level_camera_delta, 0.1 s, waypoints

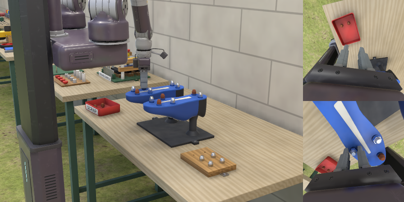R -36 450 1684, 0 100 0, 8 0 -100, 25. L -210 408 1895, 0 100 1, 99 0 14, 30. Base. Camera 641, 0 30 95, 100 1 0

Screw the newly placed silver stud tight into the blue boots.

R501500500500439500475 L500499500500500500500 B500500500
